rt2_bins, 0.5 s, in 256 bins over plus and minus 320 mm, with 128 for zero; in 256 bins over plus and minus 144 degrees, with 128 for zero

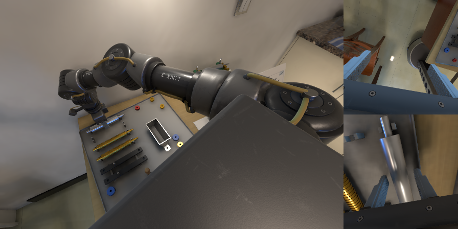R 616 -49 32, 0 0 -100, 99 -15 0, 49. L 420 400 396, 0 0 -100, -17 -98 0, 110. Base. Head -42 56. Camera 103 -48 671, 42 -37 -83, -67 -74 0

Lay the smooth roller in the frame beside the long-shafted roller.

0 128 128 128 128 128 128 255 128 128 128 128 128 128 0 128 128 128 128 128
